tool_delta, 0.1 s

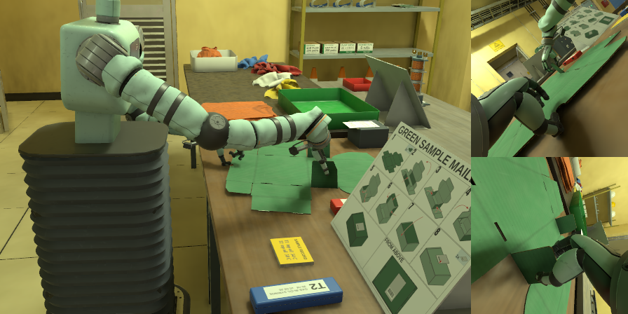R 264 509 1259, 38 92 -1, 2 0 100, 31, tips 12 18 104, 18 61 105, 4 61 105. L 3 548 1406, 46 85 -26, -81 52 26, 18, tips 14 -18 90, 14 -61 91, 5 -37 62. Base. Camera 564, 0 35 94, 100 0 0

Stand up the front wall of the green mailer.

R496500490500500500499t500499500i500500500m500500500 L500500502500500500501t499500500i500500500m500500501 B500500500
